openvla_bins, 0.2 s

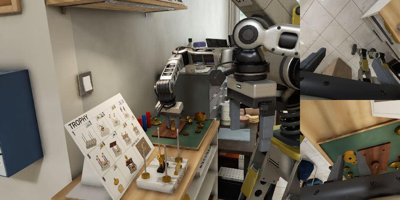R 105 115 1215, 22 80 55, -90 -6 44, 29. L 210 72 579, 6 97 25, -18 -24 96, 110. Base. Camera 535, -6 -97 -25

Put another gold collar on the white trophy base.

114 115 96 128 128 128 49 128 128 128 128 128 128 255 128 128 128
